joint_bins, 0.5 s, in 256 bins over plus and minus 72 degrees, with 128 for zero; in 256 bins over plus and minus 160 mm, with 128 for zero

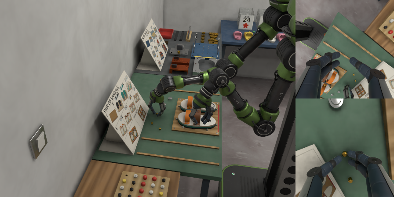R joints -23 37 50 -28 -57 -132, 698 -2 22, 0 0 -100, -97 26 0, 14, tips 0 -16 145, 12 16 146, -12 14 147. L joints 8 3 140 -15 -104 -166, 437 300 230, 0 0 -100, 86 51 0, 23, tips 0 20 145, 12 -19 147, -12 -19 146. Torso joints 638. Base. Camera 452 1485 1139, 16 -81 -56, -98 -20 0

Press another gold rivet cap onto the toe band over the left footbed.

128 128 128 128 128 128 0 128 134 128 128 123 128 128 122 128 128 128 128 128 128 128 45 128 128 128 128 128 128 128 128 128 128 128 128 128
